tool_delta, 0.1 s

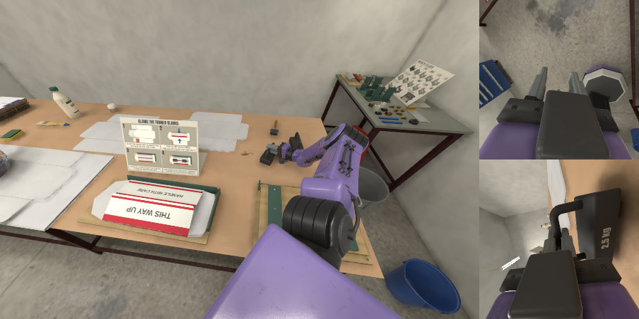R 171 625 690, -73 22 64, 19 97 -13, 14. L -583 532 -69, -24 94 -26, 63 35 69, 45. Base. Head -50 46. Camera 1549, 0 72 69, 100 0 0

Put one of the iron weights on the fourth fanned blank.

R481445495502501499487 L498496503499500500500 B500500500 E501500
